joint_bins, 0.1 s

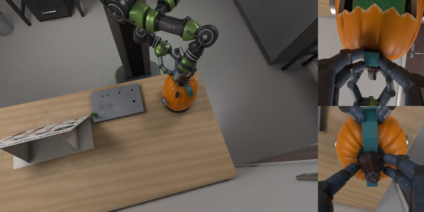R joints -52 37 58 -38 -112 -71, 481 188 254, 0 0 -100, -40 92 0, 38, tips 0 -28 145, 12 28 147, -12 26 146. L joints -53 -21 100 -71 -104 3, 406 160 217, 91 22 -34, -23 97 0, 18, tips 0 19 145, 12 -18 146, -12 -15 146. Torso joints 819. Base. Camera 851 -20 959, -35 9 -93, 23 97 1

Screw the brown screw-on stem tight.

127 120 141 126 145 99 86 128 127 128 128 129 128 128 129 128 128 128 128 128 128 128 6 128 128 128 128 128 128 128 128 128 128 128 128 128
